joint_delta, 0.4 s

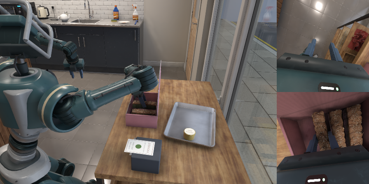R joints 115 40 -122 101 87 -81 -61, 505 -258 57, 18 -30 -94, -88 -48 -1, 34. L joints 125 41 -108 123 97 -91 -63, 399 179 149, 26 23 -94, 63 -77 -1, 44. Torso joints 331. Base. Camera -291 -811 662, 70 53 -48, 60 -80 0

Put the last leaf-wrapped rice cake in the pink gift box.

R470494486499474528518510 L501500500500501500500500 B500500500
